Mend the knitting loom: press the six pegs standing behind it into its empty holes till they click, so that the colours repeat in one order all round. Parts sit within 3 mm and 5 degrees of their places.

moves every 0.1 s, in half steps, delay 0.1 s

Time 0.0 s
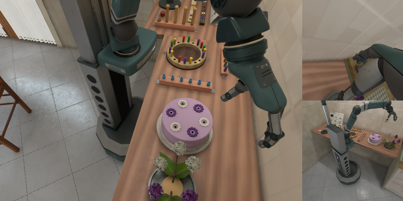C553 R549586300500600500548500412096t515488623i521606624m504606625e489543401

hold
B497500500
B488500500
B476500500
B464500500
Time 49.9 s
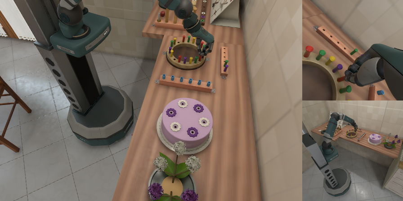C553 R562650431501600500597499475000t515542624i521551626m505550623e458555455

R502524502t501510497
R500520502t502511496i500493497
R502506502i500492497m500500501
R500494502t501509497i500493497m500501501
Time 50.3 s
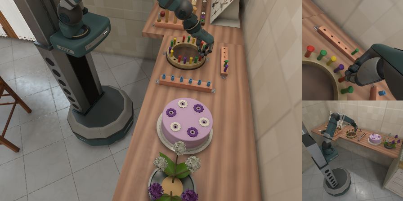C553 R562650431501600500597499475000t515542624i521551626m505550623e458556455

R500492502t501510497i499493497m500500501
R500494502500500500500t502511496i498492497m500499500
Rt502511496
R502498500t502512495i499490496m500498499
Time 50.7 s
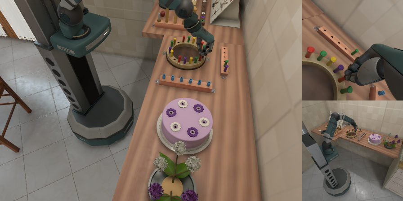C553 R562649431500600500597500475000t514544624i522551626m504551624e458555455

hold
R504492499498496500500t502505498i499495498m500502500
R508486499496494501500t501493500i500506500m500509501
R516480499489486502500t501485501i500513501m500511501
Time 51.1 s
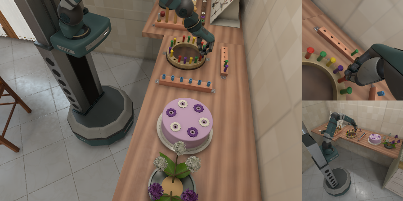C553 R563648431500600499597500476000t514544624i521552626m504553624e458555455

R527480499485478503500t501485501i500512500m500511501
R535484498481472503500i499509500
R541490499481472503500t500496500
R541498499481472503500
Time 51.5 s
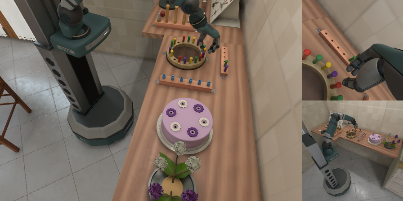C553 R569644431499599488600500492021t515529625i521564626m504565625e462558455

R541502499479472502500
R541506499479470502500
R541506499479472502500
R541508499481472503500
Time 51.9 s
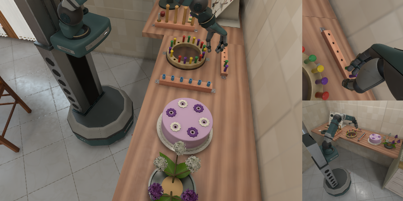C553 R577644430501596473599503513022t515529624i521565626m504565625e468565455

R541510499479472502500
R539514497479472502500
R538516493479474502500
R534520490481478503500
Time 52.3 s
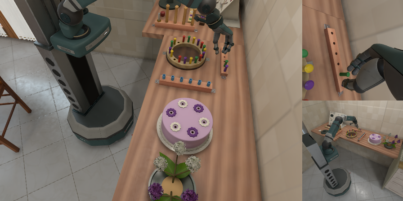C553 R586647429505592460594508532022t515529624i521565626m504565625e474574454

R530526489486482501500
R523532486492490501500
R515536482
R507528483500502498500
